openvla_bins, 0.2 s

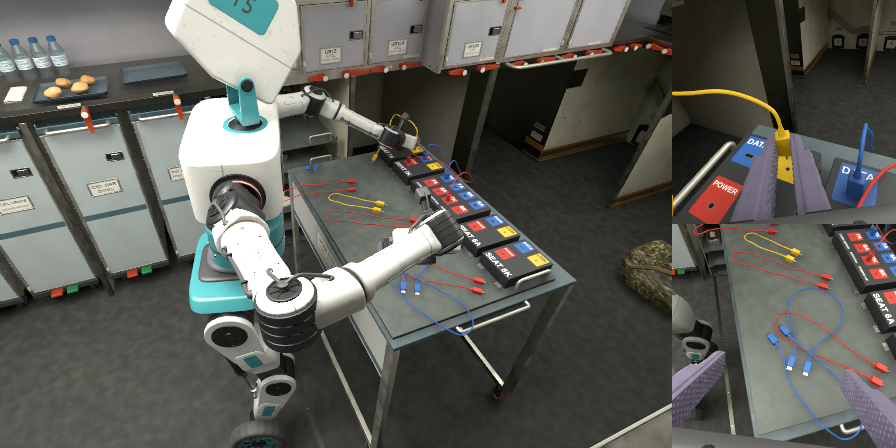R 174 63 955, -3 19 98, 100 -1 3, 128. L 326 -345 1696, 54 -12 83, 80 40 -46, 15. Base. Camera 1728, 1 -77 -64

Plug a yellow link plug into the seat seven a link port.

128 128 128 128 128 128 255 128 134 134 128 128 128 0 128 128 128
